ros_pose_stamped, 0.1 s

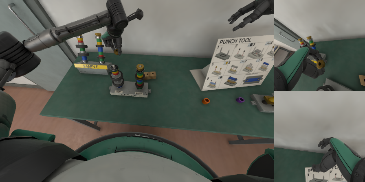R 658 -380 317, 9 50 -86, 99 -17 0, 70, tips 15 4 124, 24 89 125, 6 89 125, -10 40 66, -21 40 59. L 534 182 212, 1 0 -100, -72 -69 -1, 28, tips 15 -24 124, 24 -67 125, 6 -68 125, -10 -42 56, -22 -42 51. Base. Head 8 55. Camera 100 10 524, 52 8 -85, 14 -99 -1
right_pose: {position: {x: 0.6584, y: -0.3805, z: 0.3170}, orientation: {x: -0.739, y: -0.621, z: -0.200, w: 0.168}}
right_gripper: {position: 0.0699}
right_thumb: {thumb_x: 0.0151, thumb_y: 0.0044, thumb_z: 0.1242}
right_index: {index_x: 0.0241, index_y: 0.0895, index_z: 0.1251}
right_middle: {middle_x: 0.0059, middle_y: 0.0892, middle_z: 0.1251}
right_ring: {ring_x: -0.0099, ring_y: 0.0402, ring_z: 0.0660}
right_little: {little_x: -0.0212, little_y: 0.0395, little_z: 0.0590}
left_pose: {position: {x: 0.5339, y: 0.1815, z: 0.2118}, orientation: {x: -0.920, y: 0.393, z: -0.006, w: 0.004}}
left_gripper: {position: 0.0283}
left_thumb: {thumb_x: 0.0151, thumb_y: -0.0241, thumb_z: 0.1241}
left_index: {index_x: 0.0237, index_y: -0.0670, index_z: 0.1253}
left_middle: {middle_x: 0.0064, middle_y: -0.0679, middle_z: 0.1250}
left_ring: {ring_x: -0.0102, ring_y: -0.0425, ring_z: 0.0562}
left_little: {little_x: -0.0219, little_y: -0.0418, little_z: 0.0510}
base: {forward: 0.0000, left: 0.0000, turn_left: 0.000}
head: {pan: 0.136, tilt: 0.955}

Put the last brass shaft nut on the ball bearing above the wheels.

right_pose: {position: {x: 0.6581, y: -0.3806, z: 0.3171}, orientation: {x: -0.739, y: -0.621, z: -0.200, w: 0.168}}
right_thumb: {thumb_x: 0.0151, thumb_y: 0.0045, thumb_z: 0.1242}
right_index: {index_x: 0.0241, index_y: 0.0896, index_z: 0.1251}
right_middle: {middle_x: 0.0059, middle_y: 0.0891, middle_z: 0.1250}
right_ring: {ring_x: -0.0099, ring_y: 0.0407, ring_z: 0.0655}
right_little: {little_x: -0.0217, little_y: 0.0396, little_z: 0.0582}
left_pose: {position: {x: 0.5049, y: 0.1847, z: 0.2545}, orientation: {x: -0.946, y: 0.323, z: -0.002, w: 0.002}}
left_gripper: {position: 0.0135}
left_thumb: {thumb_x: 0.0160, thumb_y: -0.0408, thumb_z: 0.1201}
left_index: {index_x: 0.0225, index_y: -0.0591, index_z: 0.1233}
left_middle: {middle_x: 0.0062, middle_y: -0.0596, middle_z: 0.1222}
left_ring: {ring_x: -0.0102, ring_y: -0.0434, ring_z: 0.0557}
left_little: {little_x: -0.0213, little_y: -0.0412, little_z: 0.0512}
